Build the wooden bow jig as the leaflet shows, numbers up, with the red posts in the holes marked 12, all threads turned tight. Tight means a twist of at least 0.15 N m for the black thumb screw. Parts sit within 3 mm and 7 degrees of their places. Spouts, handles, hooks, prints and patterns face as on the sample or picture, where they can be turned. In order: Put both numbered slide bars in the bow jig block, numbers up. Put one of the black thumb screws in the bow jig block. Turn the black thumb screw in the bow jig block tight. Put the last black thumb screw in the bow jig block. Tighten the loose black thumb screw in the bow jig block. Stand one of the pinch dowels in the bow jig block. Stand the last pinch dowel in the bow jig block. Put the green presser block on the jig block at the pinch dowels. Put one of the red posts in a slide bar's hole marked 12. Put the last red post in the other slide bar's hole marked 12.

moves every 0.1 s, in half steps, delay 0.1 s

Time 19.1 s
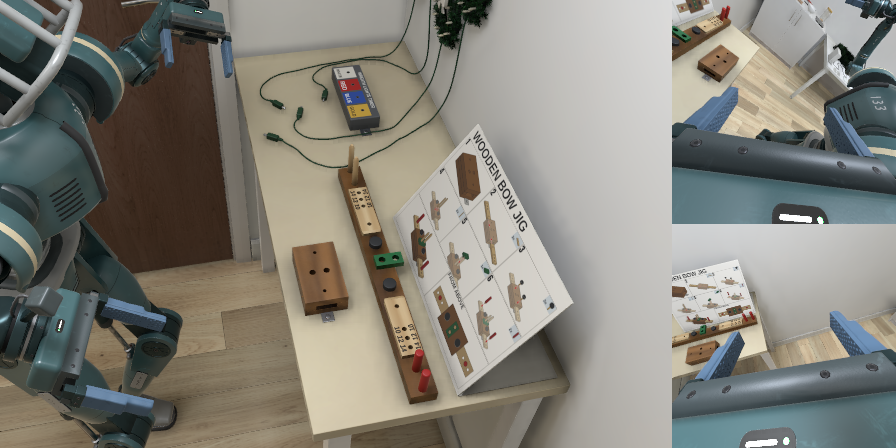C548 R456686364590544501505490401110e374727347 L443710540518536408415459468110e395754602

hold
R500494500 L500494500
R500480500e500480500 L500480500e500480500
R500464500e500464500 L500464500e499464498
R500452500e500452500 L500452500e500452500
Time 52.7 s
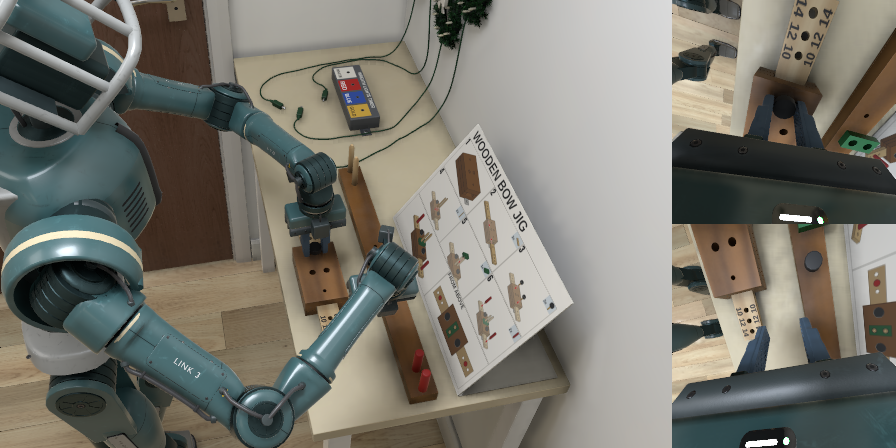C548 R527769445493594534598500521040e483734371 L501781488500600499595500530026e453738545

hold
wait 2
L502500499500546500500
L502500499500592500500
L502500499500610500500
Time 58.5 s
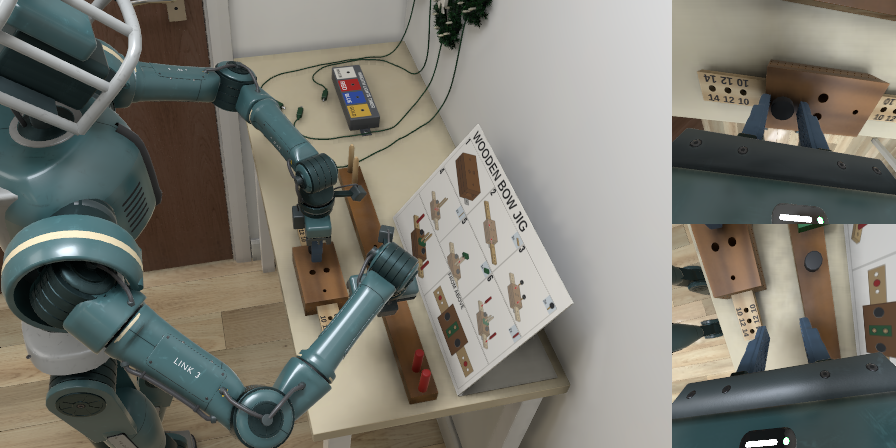C548 R527769445493594534598500521040e483734371 L502781487500600499533499406035e457728548

L500500500501388502500
L500500500501388502500
L500500500500388500500
L500500500500390500500
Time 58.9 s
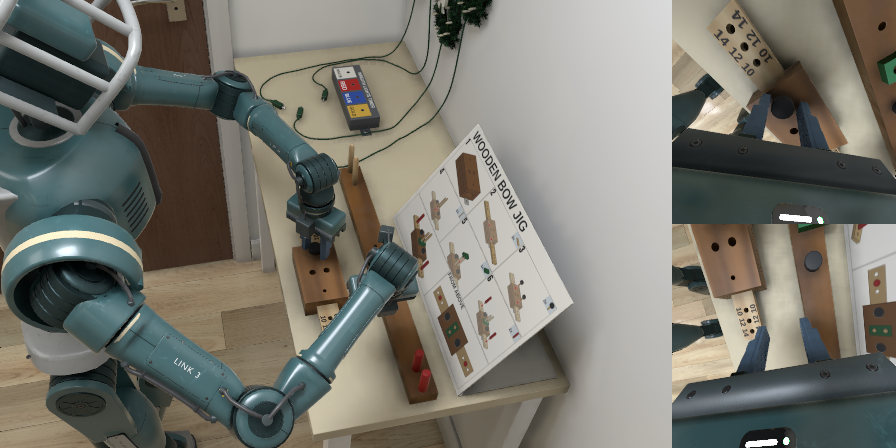C548 R527769445493594534598500521040e483734371 L502781488500600499592500461035e455733546

L500500500500390500500
L501500497500396500500
L499500498500434500500
L500500500500474500500
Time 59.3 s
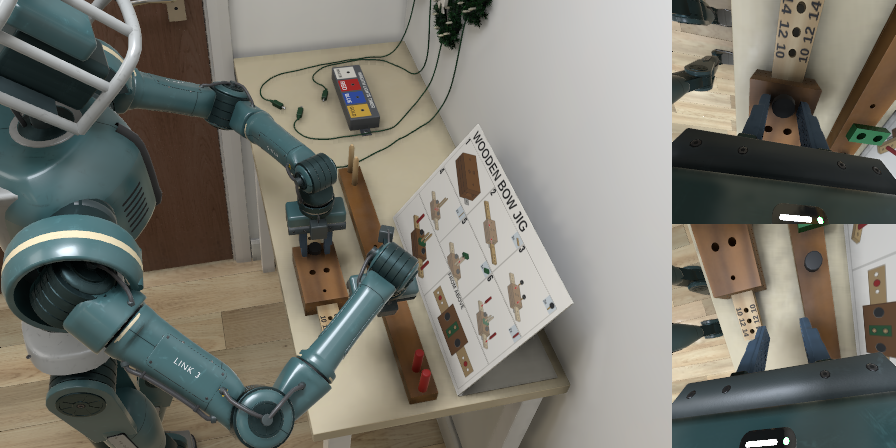C548 R527769445493594534598500521040e483734371 L502781487500600499596500527035e453737544

hold
L500500500501500502465
L500500500
hold
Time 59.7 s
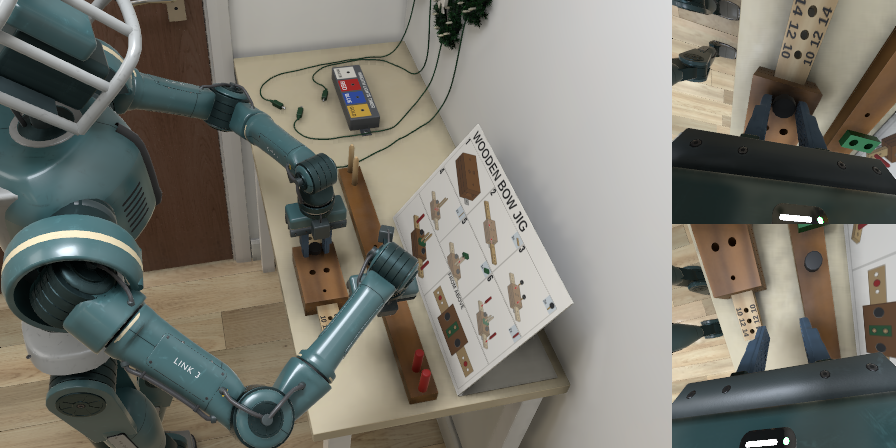C548 R527769445493594534598500521040e483734371 L501781487499600500596501529027e454737544

hold
hold
hold
L501500502499546498500
L501500502499592498500
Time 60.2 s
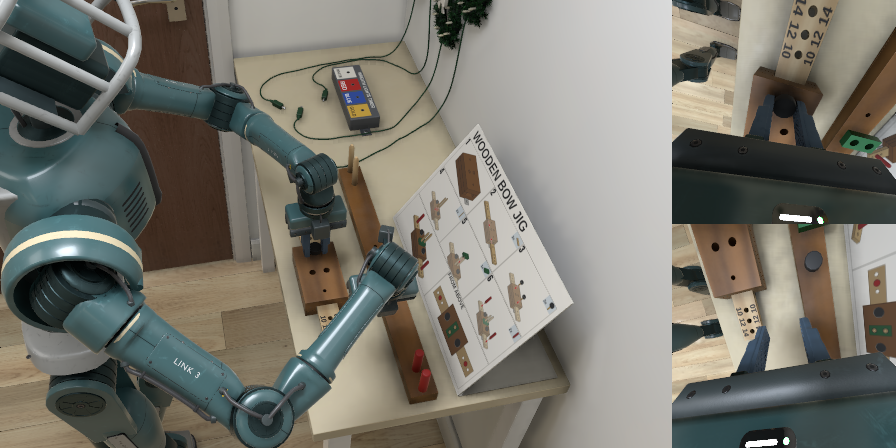C548 R527769445493594534598500521040e483734371 L501781487500600499599501517026e454737545

L503500501499610498500
L503502501499610498500
L503502501499612498500
L504502500499612498500
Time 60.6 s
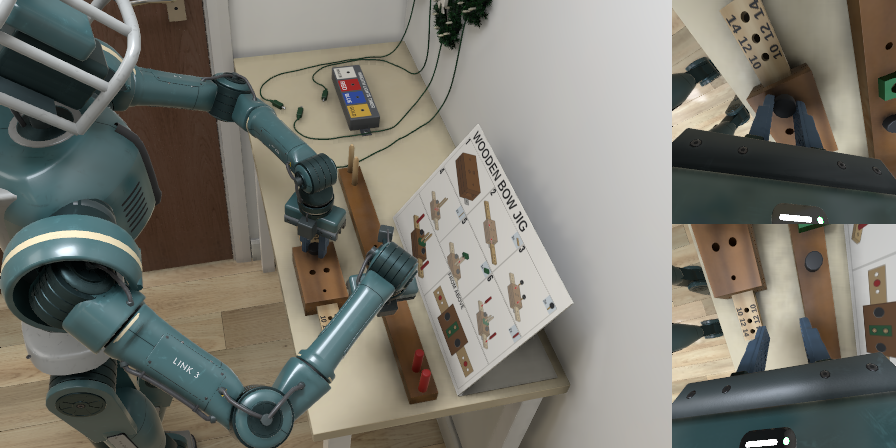C548 R527769445493594534598500521040e483734371 L501781487499600499581501441026e456731547

L504502500498614496500
L506502499498612496500
L506502499498612496500
L506502499497614497500
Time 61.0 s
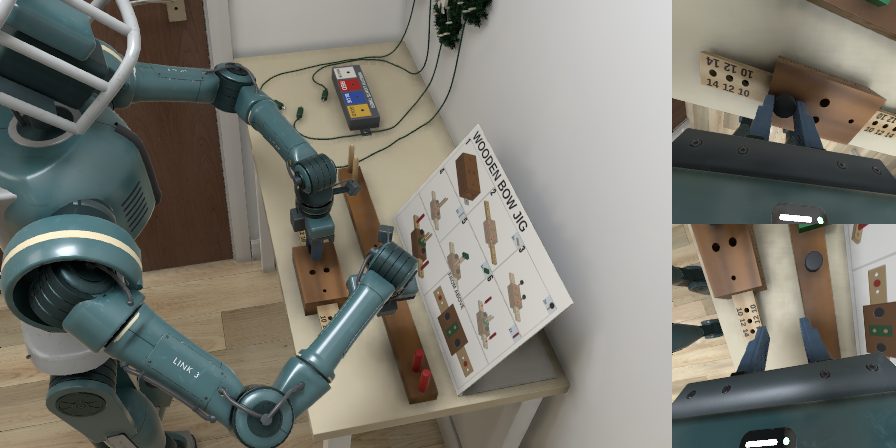C548 R527769445493594534598500521040e483734371 L501781488499600500511500401026e457727548

L505502498497612497500
L507502497497610497500
L507502497497612499500
L506502495497614499500
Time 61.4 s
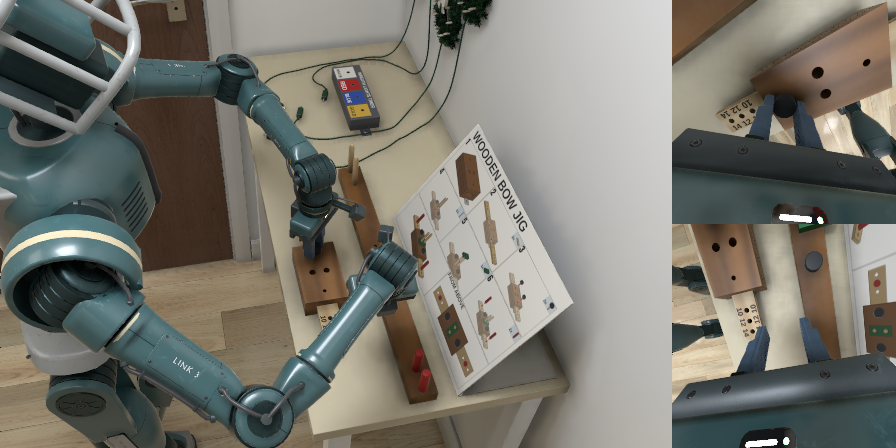C548 R527769445493594534598500521040e483734371 L501781488499600501436500424026e459722549

L506502495496612500500
L504502494496612500500
L504502494496612500500
L504502494496612500500
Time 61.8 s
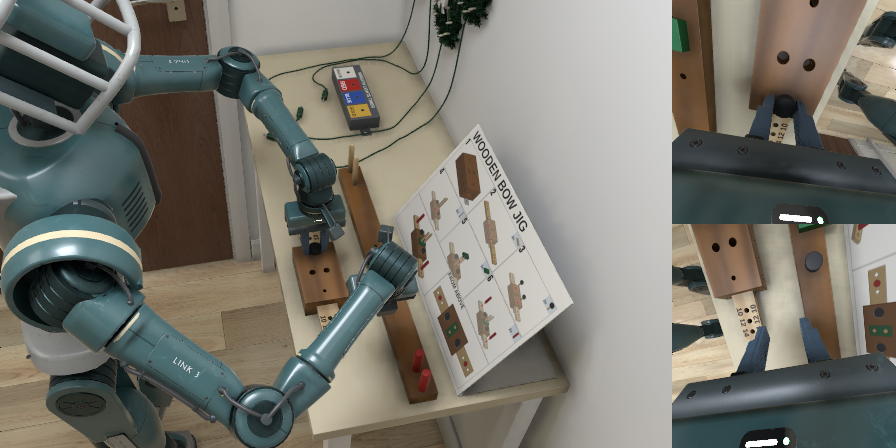C548 R527769445493594534598500521040e483734371 L501781488500600500400500494026e460719550

L501502493498614501500
L501502493498612501500
L499502494498612501500
L499502494498612501500
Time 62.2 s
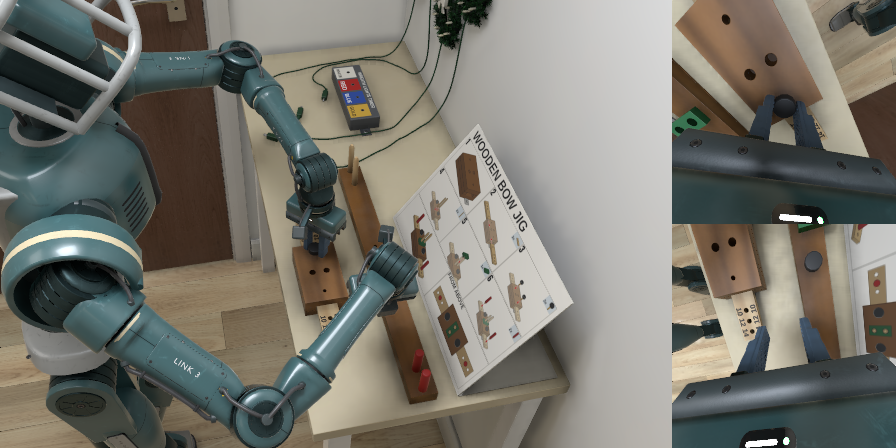C548 R527769445493594534598500521040e483734371 L502781488500600500428500569026e461716550

L498502495498612501500
L498502496498612501500
L497502497498612501500
L497502497498612501500
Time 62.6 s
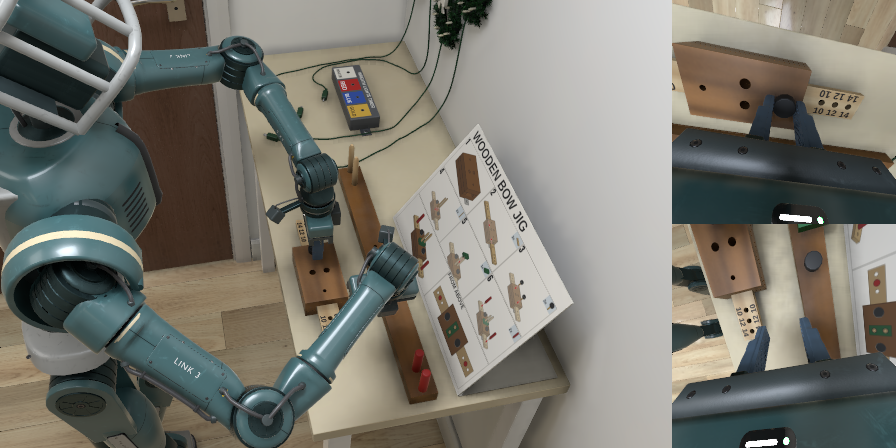C548 R527769444493594534598500521040e483734371 L502781488500600500501500600026e462713549

L497502499498612501500
L496502500498604501500
L496502502498568501500
hold
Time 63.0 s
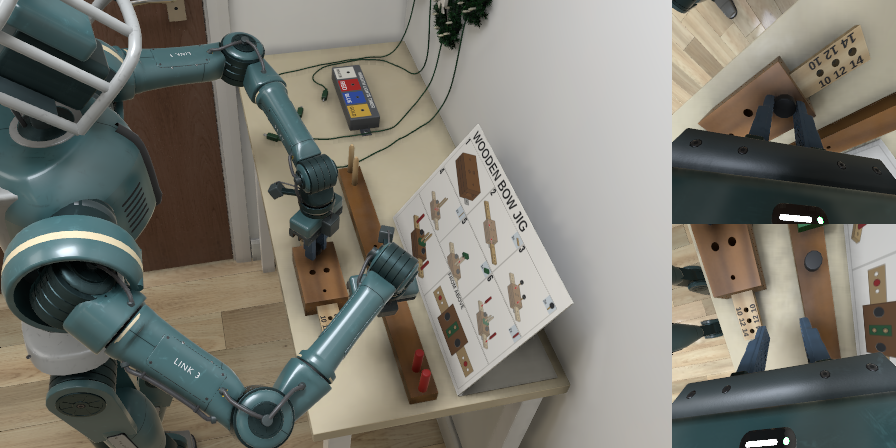C548 R527769444493594534598500521040e483734371 L502781487500600499566500575026e462711549

hold
hold
L497502503501500502510
L497502503501500502509
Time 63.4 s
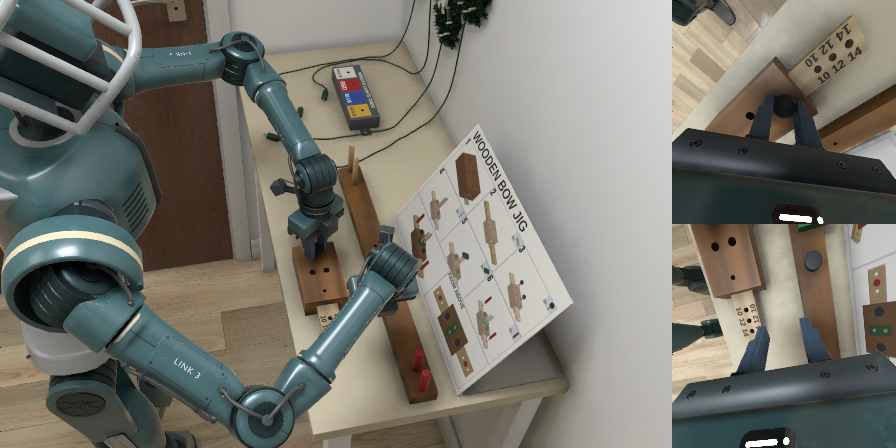C548 R527769445493594534598500521040e483734371 L502781488500600500567500575035e462711549

hold
hold
hold
hold
L500500500500456500500
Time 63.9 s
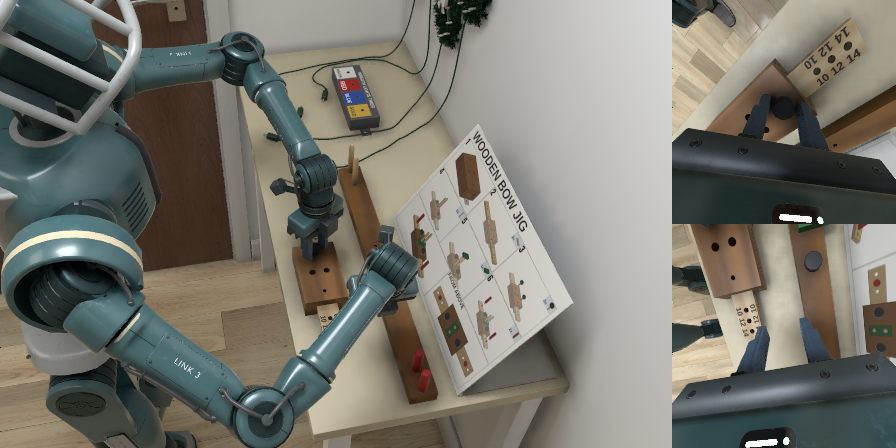C548 R527769445493594534598500521040e483734371 L502781488500600500566500575035e462711549

L500500500500414500500
L499500498500396500500
L502500499500396500500
L502500499500394500500
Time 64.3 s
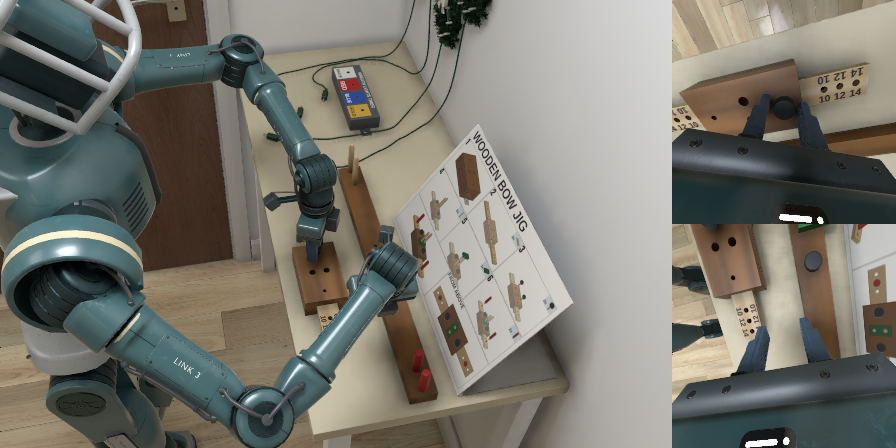C548 R527769445493594534598500521040e483734371 L502781487500600499503501600035e462713549

L500500500500394500500
L500500500500394500500
L500500500500396500500
L500500500500394500500
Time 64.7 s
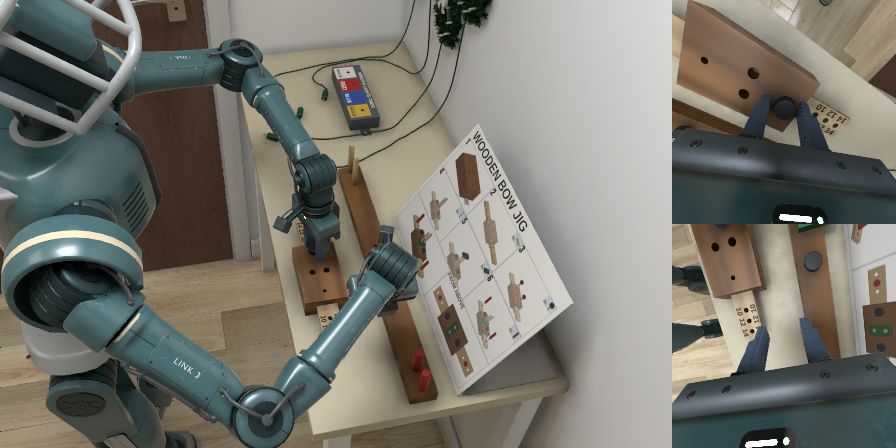C548 R527769445493594534598500521040e483734371 L502781488500600499432501574035e461716550

L499500498501394502500
L499500498501394502500
L500500500500394500500
L500500500500394500500
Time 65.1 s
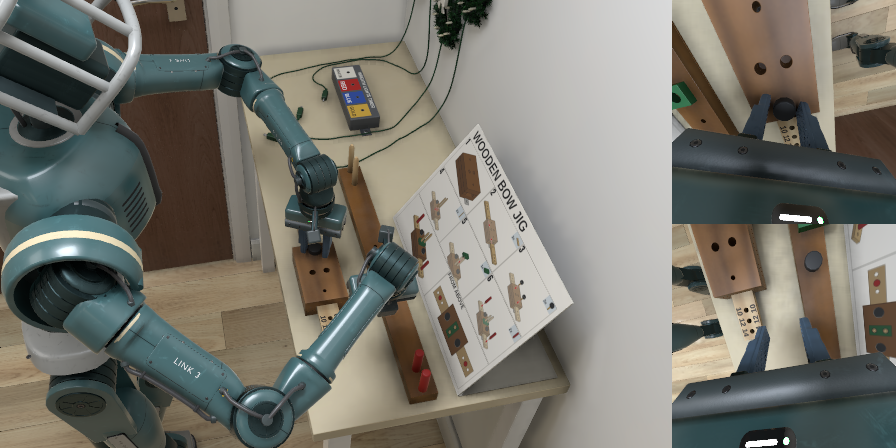C548 R527769445493594534598500521040e483734371 L502781487500600499400500495035e460719549

L500500500500396500500
L502502499500396500500
L502500499500394500500
L500500500500394500500
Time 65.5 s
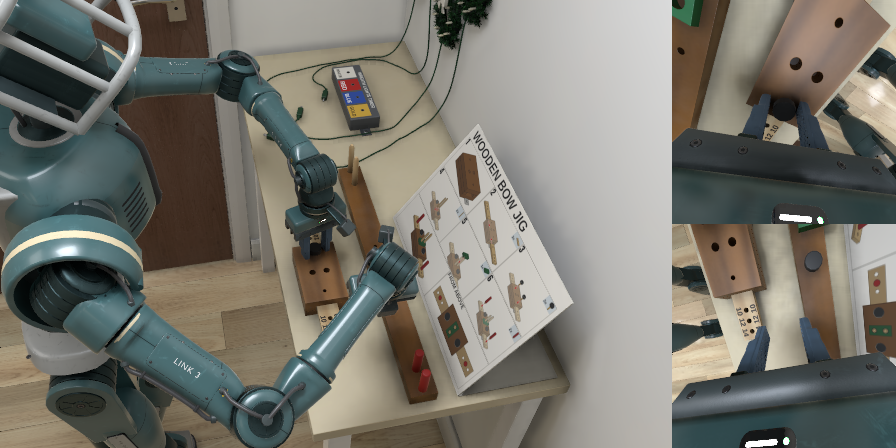C548 R527769445493594534598500521040e483734371 L502782487500600499426499433035e459722549

L500500500500396500500
L499500498501394502500
L500500500501394502500
L500500500500396500500
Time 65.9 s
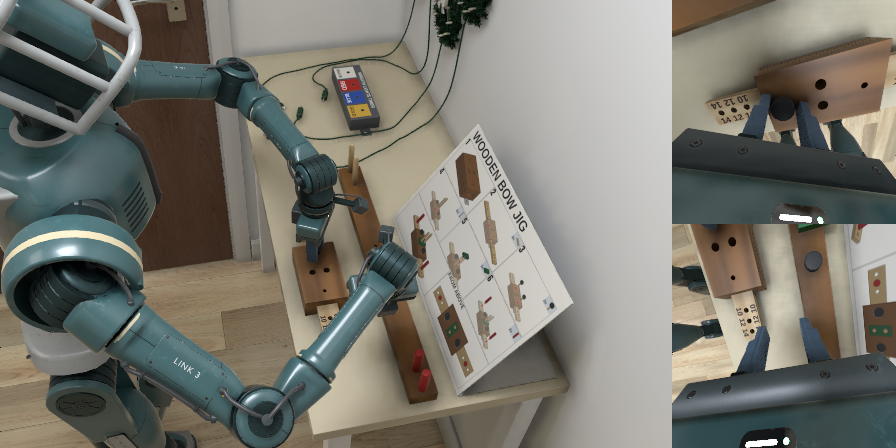C548 R527769445493594534598500521040e483734371 L502781487500600499494499400035e458726548

L500500500500396500500
L500500500500394500500
L500500500501394502500
L500500500501394502500
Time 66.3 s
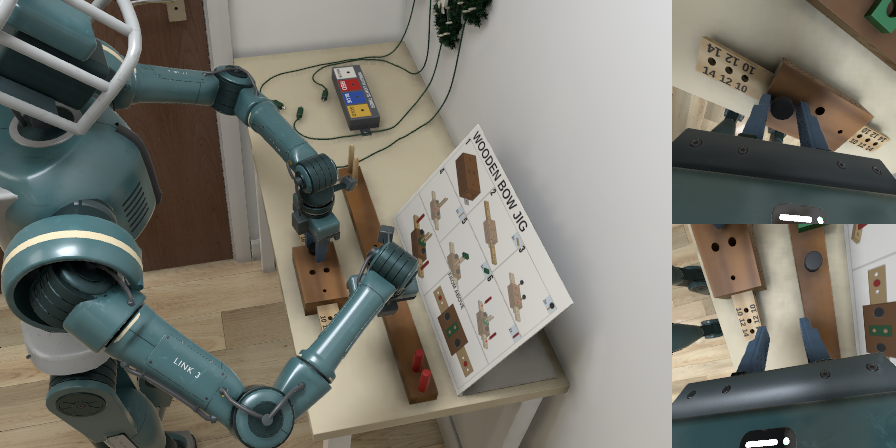C548 R527769445493594534598500521040e483734371 L502781487500600499565499424035e456730547

L500500500500394500500
L500500500500394500500
L499500498500400500500
L501500497500438500500
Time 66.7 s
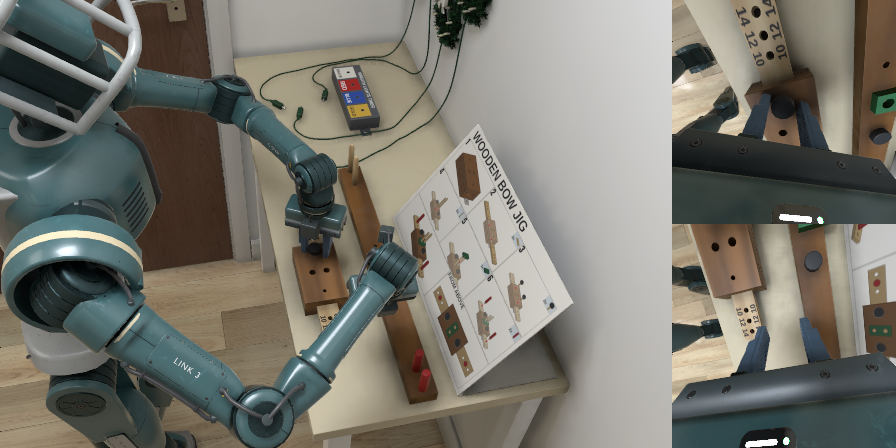C548 R527769445493594534598500521040e483734371 L502781487500600499599500490035e454735546

L500500500500476500500
hold
L500500500500500500465
hold
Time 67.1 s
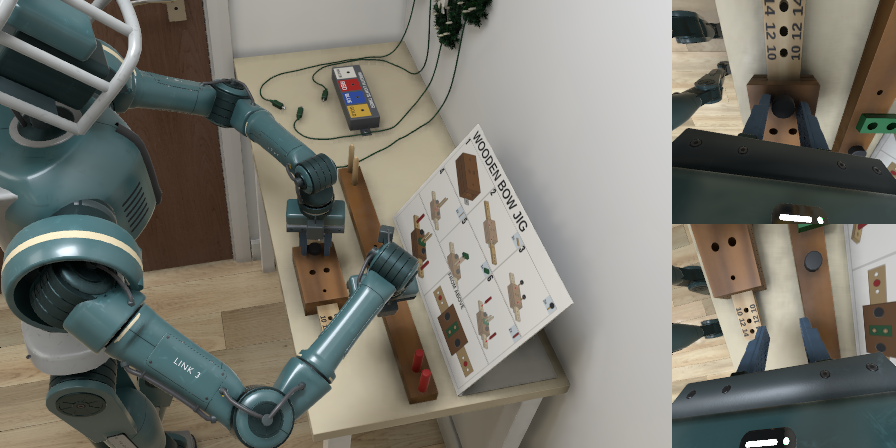C548 R527769445493594534598500521040e483734371 L502781487500600499600500501034e454736545

L500500500
hold
hold
hold
L503500501500542500500
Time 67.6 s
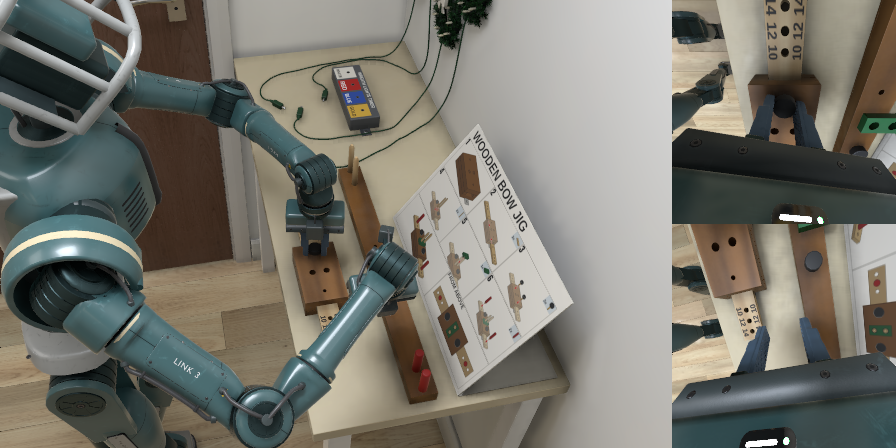C548 R527769445493594534598500521040e483734371 L501781487500600499600500500025e454736545

L503500501500582500500
L503500501499600498500
L504500500499600498500
L504500500499602498500
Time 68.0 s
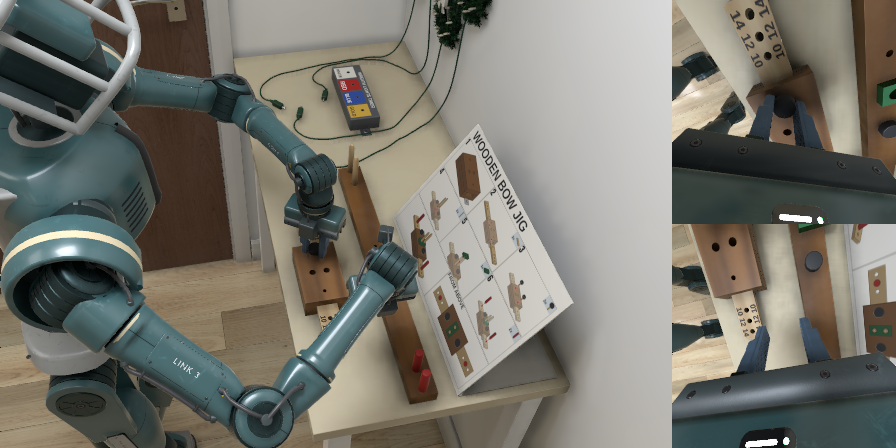C548 R527769445493594534598500521040e483734371 L501781487499600499585500447025e456732547

L504500500499602498500
L506500499499602498500
L506500499498600496500
L506502499498600496500
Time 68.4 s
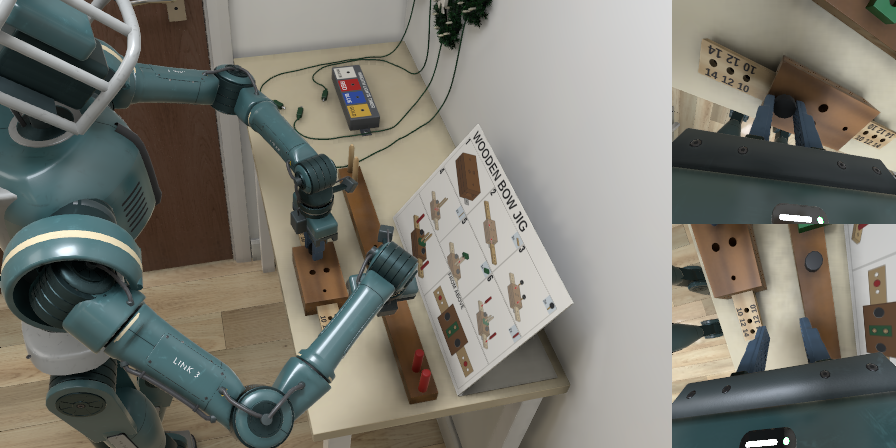C548 R527769445493594534598500521040e483734371 L501781488499600500527500404025e457727548

L507502497498594496500
L507502497497562497500
L507502497497524499500
hold
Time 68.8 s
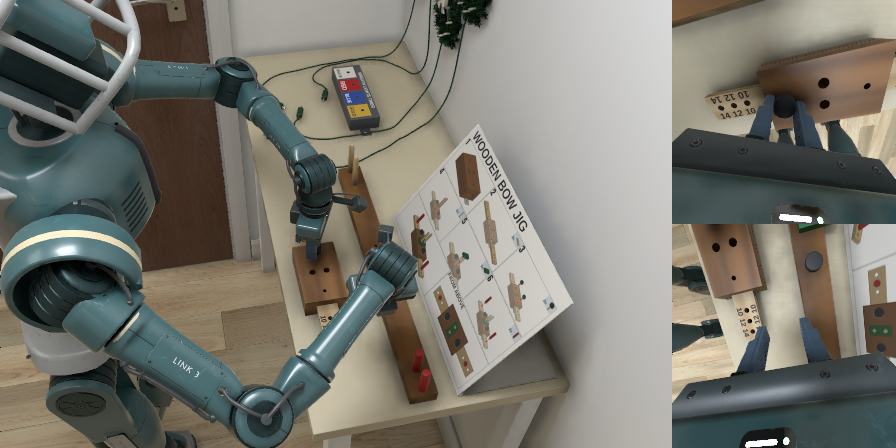C548 R527769445493594534598500521040e483734371 L501781488499600500475500403025e458725549

hold
L506502495497542497500
L506502495497582497500
L506502495497598497500
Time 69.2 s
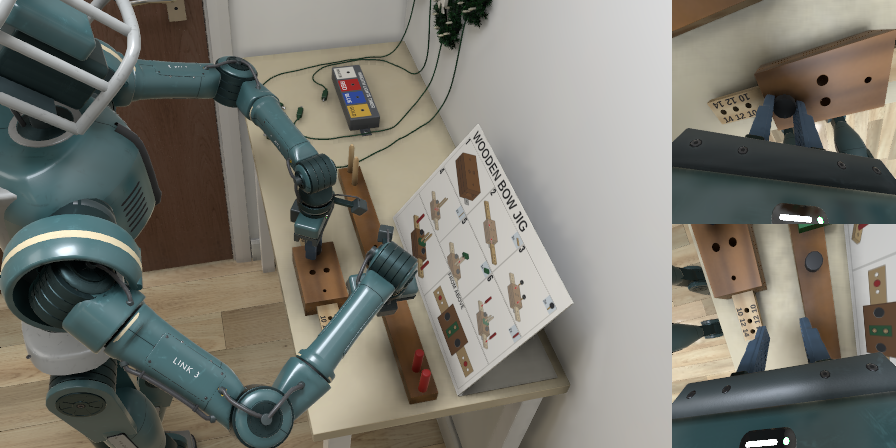C548 R527769445493594534598500521040e483734371 L501781488499600500456500410025e459723549

L506502495497600497500
L506502493497602499500
L504502494497602499500
L504502494496602500500
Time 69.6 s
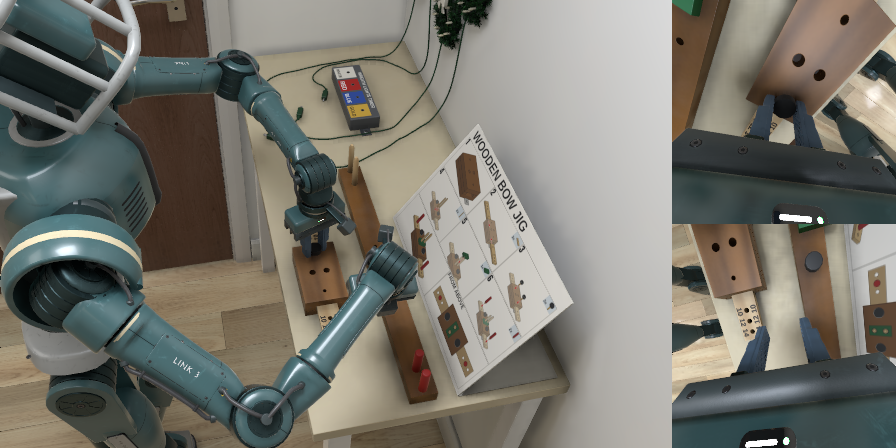C548 R527769445493594534598500521040e483734371 L501781488500600501407500462025e460720549

L504502494496602500500
L501502493497602499500
L501502493497594499500
L501502493498560501500
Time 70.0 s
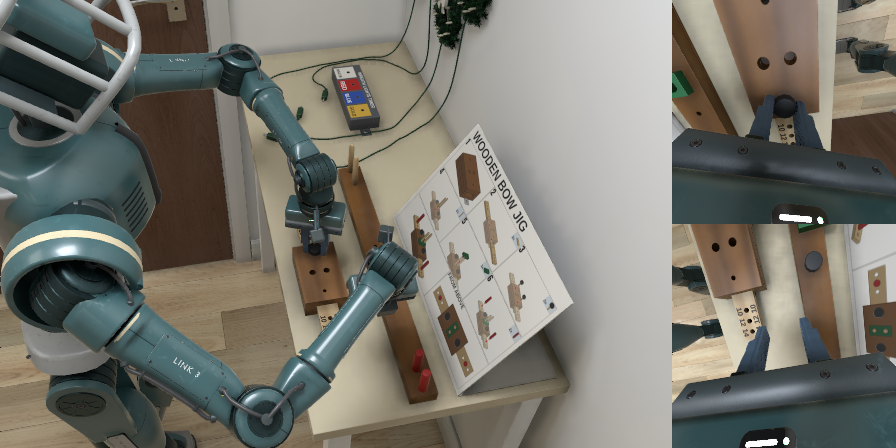C548 R527769445493594534598500521040e483734371 L502781488500600500406500533025e460717550

hold
L499502494498506501500
hold
hold
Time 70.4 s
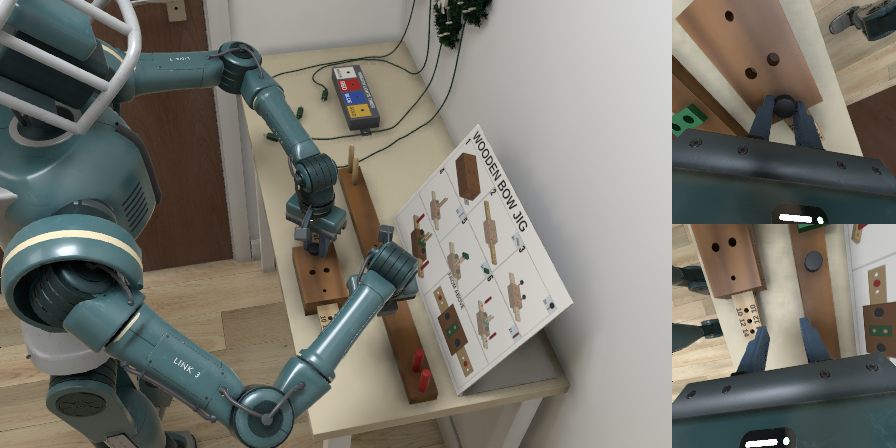C548 R527769445493594534598500521040e483734371 L502781488500600500413500550025e461717550

L499502494498542501500
L499502494497582499500
L499502494497600499500
L498502495498604501500
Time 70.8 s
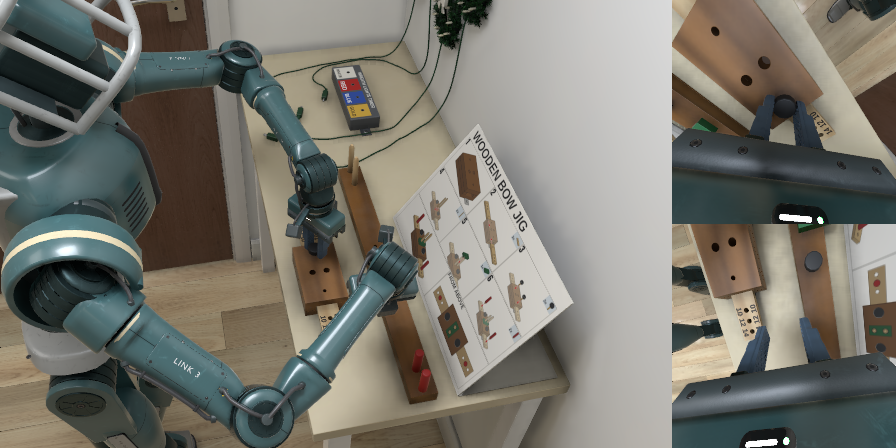C548 R527769445493594534598500521040e483734371 L502781488500600500437500578025e461715550

L498502495498604501500
L499502498500604500500
L502502499499604498500
L499502498499604498500
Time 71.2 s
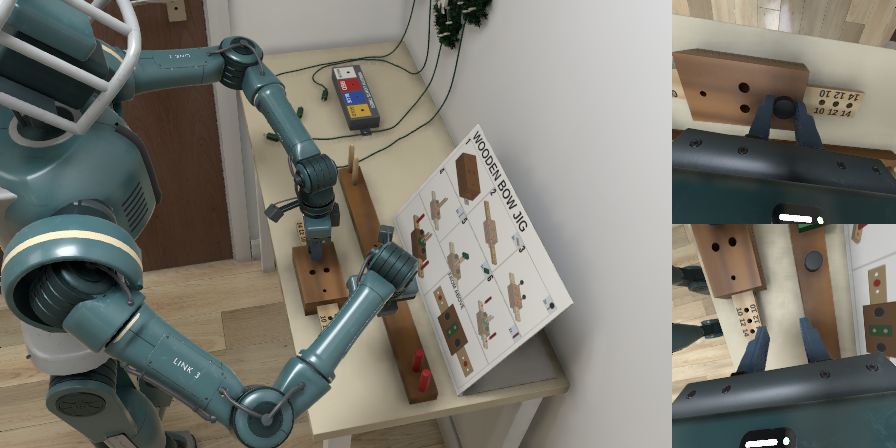C548 R527769445493594534598500521040e483734371 L502781488500600500505501600026e462713549

L499502498500604500500
L500502500500596500500
L500502500500562500500
L500500500500526500500
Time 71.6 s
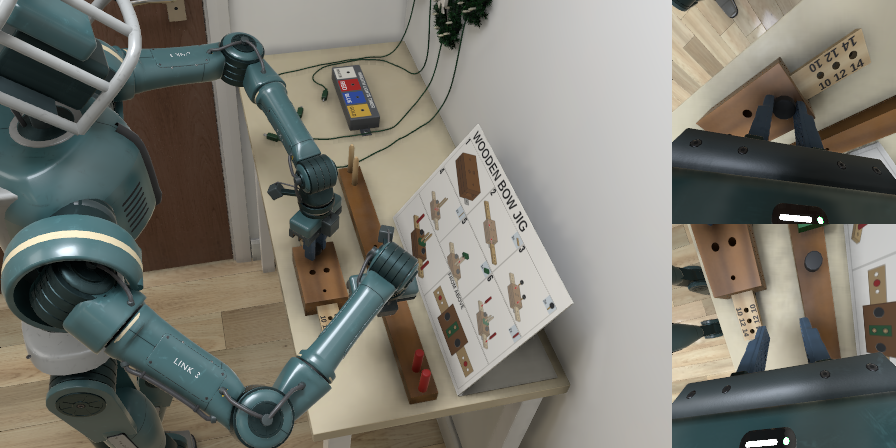C548 R527769445493594534598500521040e483734371 L502781487500600499567501574026e462711549

hold
hold
R505502511496500500503 L499500503500502500514
R512506527488500499500 L499498503
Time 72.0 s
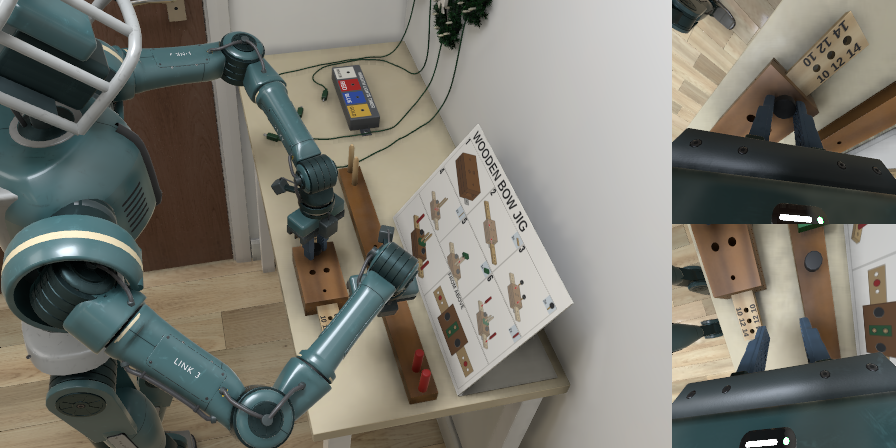C548 R527769445493594534598500521040e483734372 L502781487500600499570501571025e462711549

R521512552479500496500 L499484503
R529516570471500493500 L500466500
R534520581466500493500 L503446501500496500500
R533524579466500493500 L505434506500486500482
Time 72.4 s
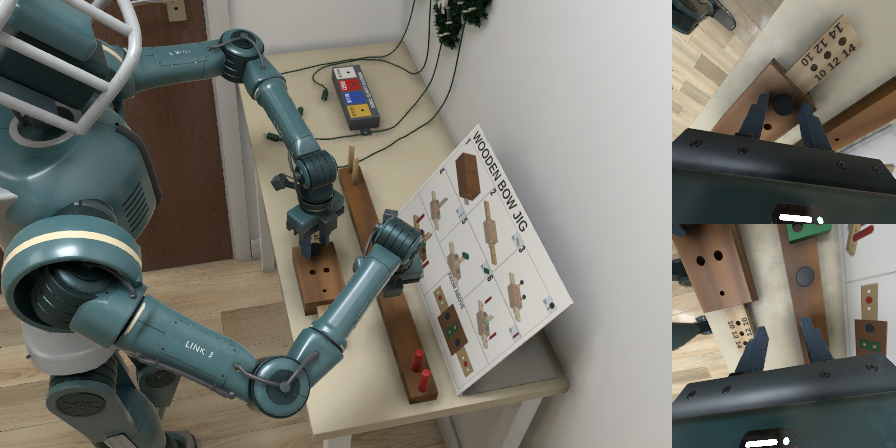C548 R532772456495598517598501521043e490730392 L501777487500600499571501571039e462708550

R524532559475500494500 L509446520501458497500
R515538537485500496500 L512468532502432495500
R508542518492500497500 L517480538499414492500
R504542509 L519486542499406492500
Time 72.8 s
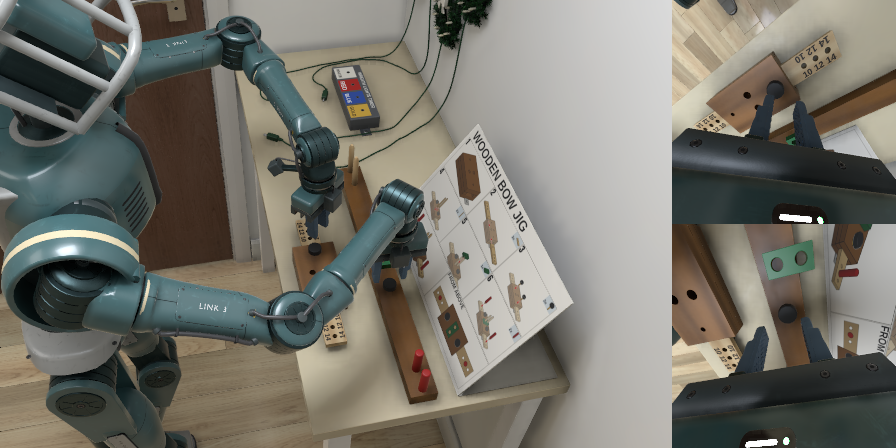C548 R537779468499600501598501521043e491727409 L503767492503600500541499591021e460704555

R502540504 L517490543497404493500
R501532502500500500500 L519490542496404491500
R500518500 L517490543493404490500
L518490545493404490500
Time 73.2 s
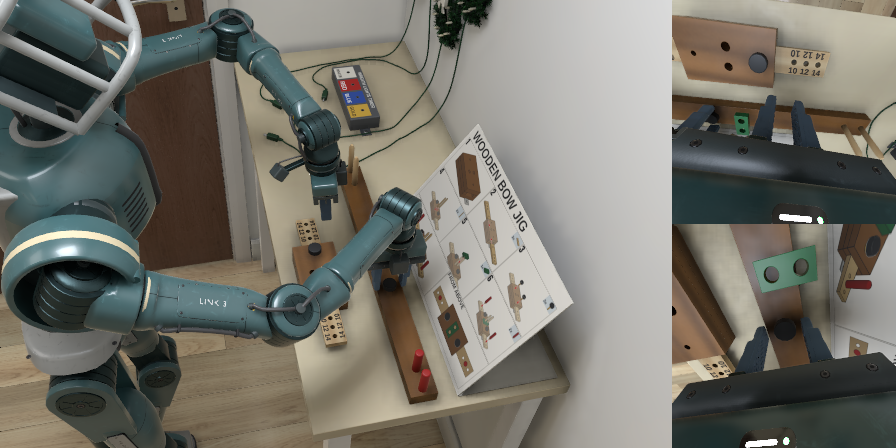C548 R538787468499600500598501521043e490729411 L508764503510599501463502593021e456704560

L518490545491404491500
L520490544489404490500
L517490543489404490500
L517488543486404489500
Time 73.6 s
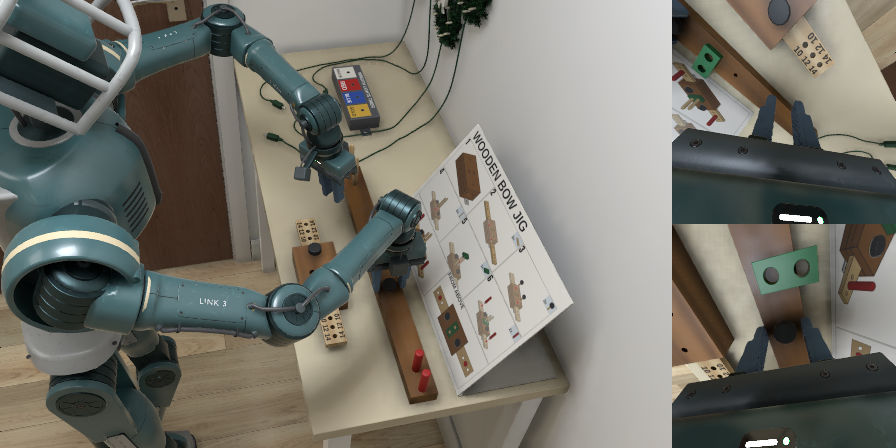C548 R537787468499600500598501521043e490729410 L511762511515599502416511554021e452705565

L517490543486406489500e480498520
L520490544484406488500
L520488544482404488500
L518488545481404487500
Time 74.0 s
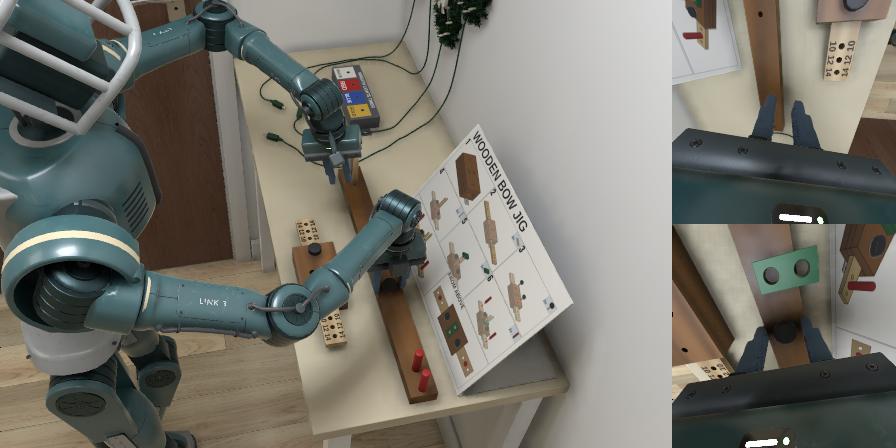C548 R537787468499600500598501521043e490729410 L515759520521598504403521486021e447705569

L517488543481406487500
L517490543479408487500
L520490544476406486500
L520488544475406487500
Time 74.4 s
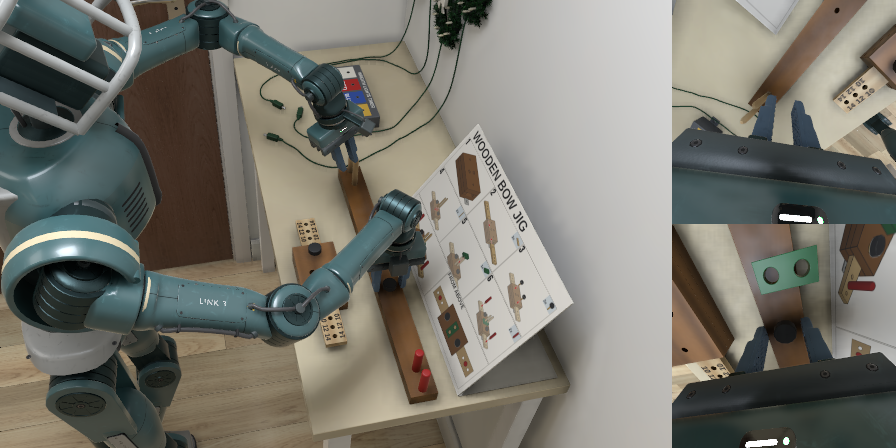C548 R537787468499600500598501521043e490729410 L518757530527596506438522424021e443707572

L517488543474408485500
L517492543474410485500e483502512
L515504537477424488500
L512518527481440491500
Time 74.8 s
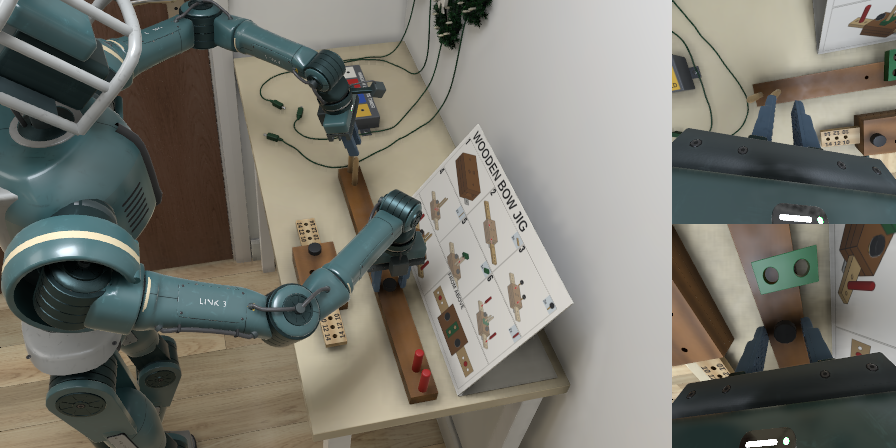C548 R537787468499600500598501521043e490729410 L522755539532594507500507400021e440708574

L507530515489466494500
L502532505497486497500
L500522500
L499508498
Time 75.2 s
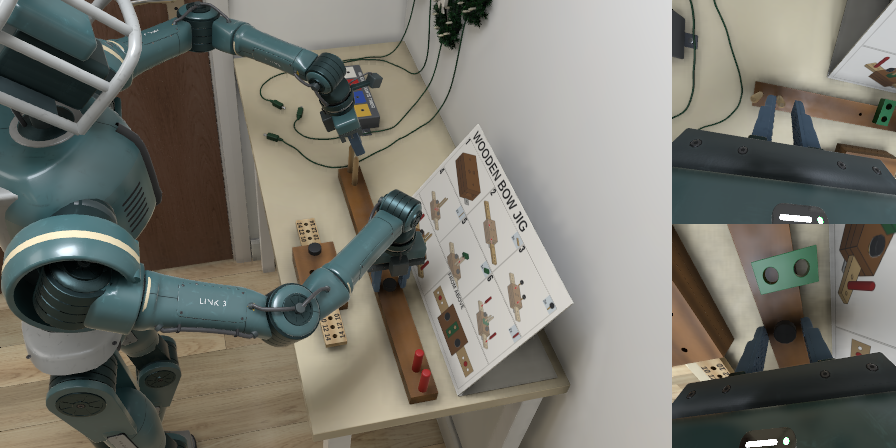C548 R537787468499600500598501521043e490729410 L523761542534594508523500403021e439711574

hold
hold
R502502499500500500491 L500514500
R504506498499500498460 L500530500
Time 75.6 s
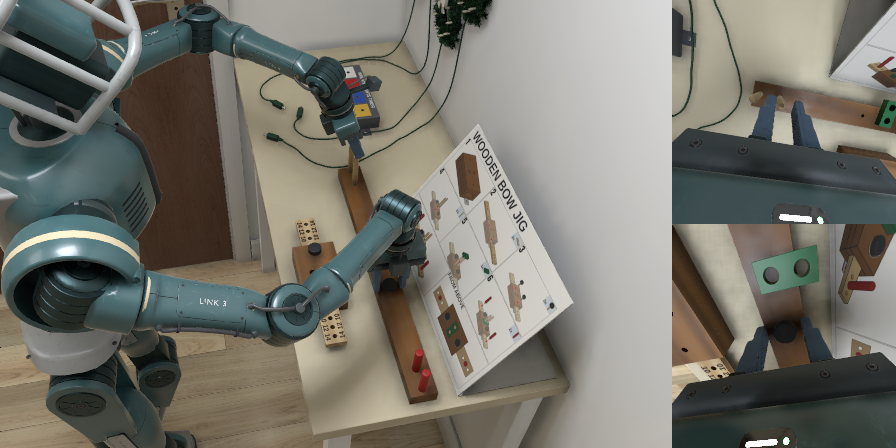C548 R538787468499600500598501521038e490729411 L523762542534594508522500403021e439711574

R504504498499500498462 L498544501499500498500
L498548501
L500546500
L502534499
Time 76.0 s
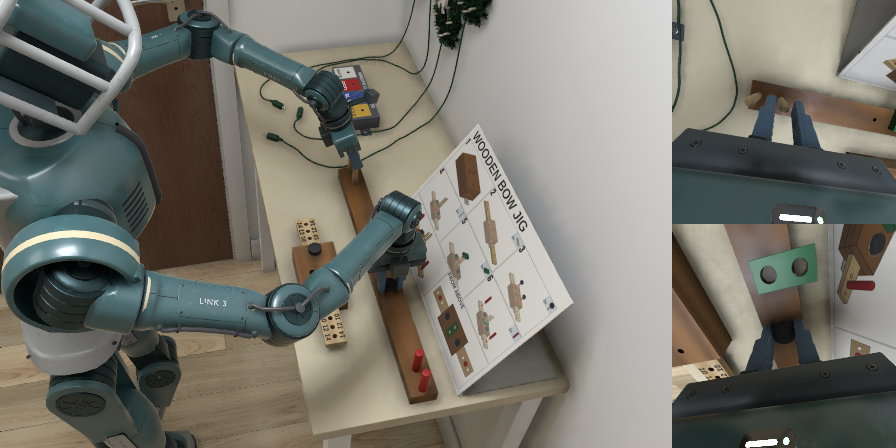C548 R538788468500600500598500521025e490729411 L523772542535593507522499403021e438715573

L500520500
hold
hold
R500498500e496506500
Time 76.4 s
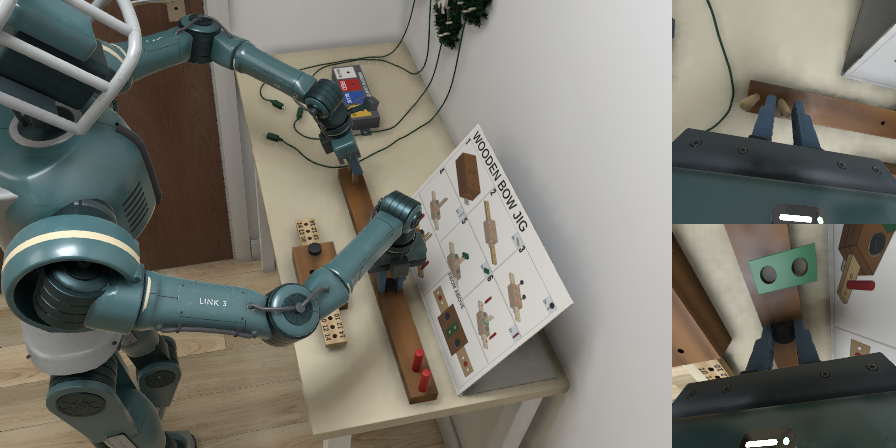C548 R538787468500600500598500521025e490729411 L523774542535593508523499403021e438717573

R500486500
R498474501500496500500
R500462500500478500500
R499454498500456500500
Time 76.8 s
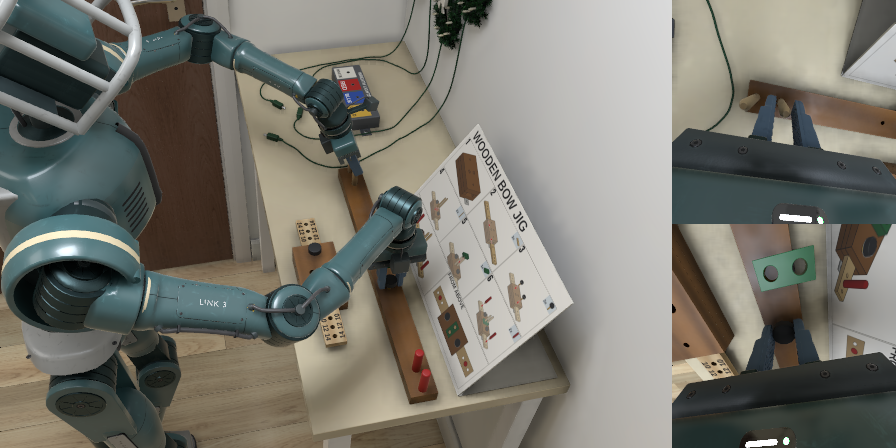C548 R538783468500600500596500527025e491728410 L523774542535593508523499403021e438716573

R497452499500432500500
R488456499500414500500
R472474495501406502500
R455490492501402502500e501506462
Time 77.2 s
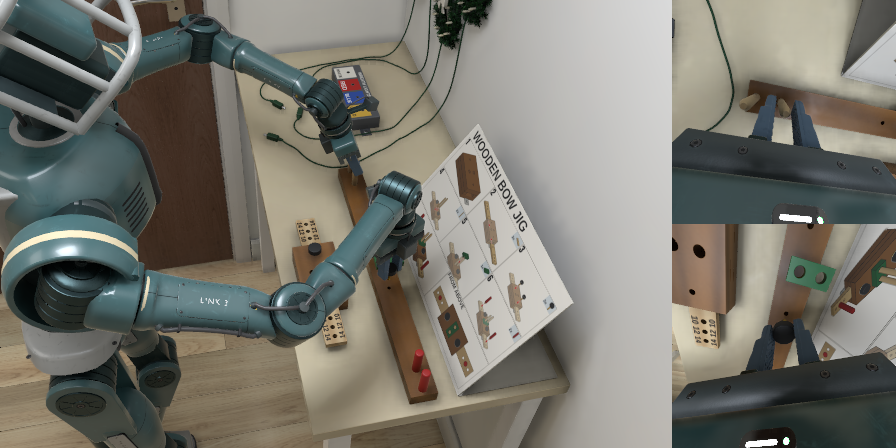C548 R535774468500600500565500576025e493723405 L523774542535593507523499403021e438716573

R445502490500402500500e497512460
R445502490500404500500e498508461
R446502491498404501500e498502466
R444502492498402501500e499500470
